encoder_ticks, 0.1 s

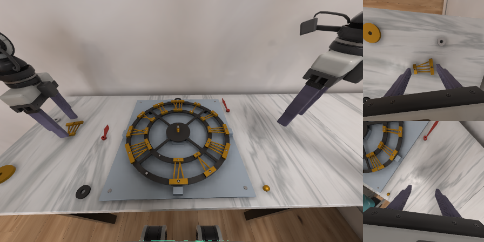R joints 114 63 -89 106 -73 109 15, 405 -320 117, 0 0 -100, 52 -86 0, 77. L joints 109 69 -100 95 -83 97 -50, 450 415 28, 0 0 -100, 97 25 0, 82. Torso joints 204. Base. Head 0 46. Camera 151 0 355, 70 0 -72, 0 -100 0
3348,2765,1037,3252,1222,3285,2214,77,3286,2837,912,3127,1106,3152,1476,82,204,0,0,2048,2047,2570

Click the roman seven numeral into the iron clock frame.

3348,2765,1037,3252,1222,3285,2214,77,3272,2841,908,3132,1100,3135,1477,82,204,0,0,2048,2047,2569
